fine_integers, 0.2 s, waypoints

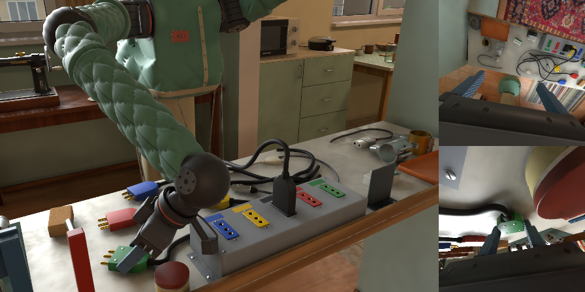R 930 -531 901, -42 -49 -77, 76 -65 0, 50. L 885 149 1426, 0 0 -100, 0 -100 0, 110. Camera 1478 -676 1338, -79 48 -39, 52 85 -1
93045,-53078,90116,24600,11437,-8968,5000,88485,14864,142572,-31396,-8,32,11000

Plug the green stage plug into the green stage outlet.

93136,-54867,89962,24088,11282,-9667,4803,88543,14806,142584,-31392,-5,42,11000
